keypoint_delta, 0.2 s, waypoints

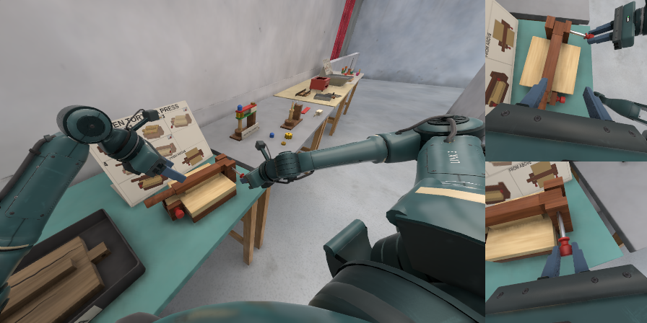R 15 405 440, -49 70 52, 72 0 69, 22. L -190 289 345, 41 83 38, 67 1 -74, 70. Base. Head -31 37. Camera 492, 0 60 80, 100 0 0

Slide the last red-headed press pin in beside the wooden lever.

R491481506521518495507518481 L500500499499501503498499502 B500500500
